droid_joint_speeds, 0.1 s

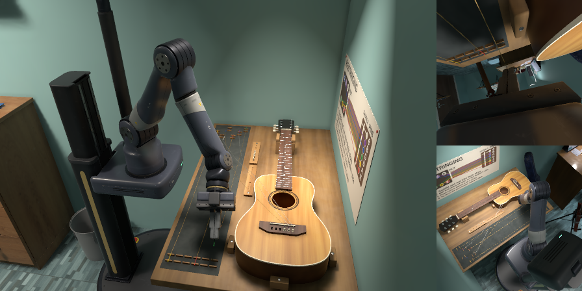R joints 25 42 109 -97 46 -32, 403 -334 90, 8 -82 -56, 100 5 6, 1. Torso joints 527. Base. Camera 569 -975 816, -18 82 -54, 98 19 -4

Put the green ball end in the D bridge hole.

[-0.05, -0.74, -0.13, 1.48, -0.10, -1.35, 1.00, 0.000, 0.000, 0.000, 0.00]
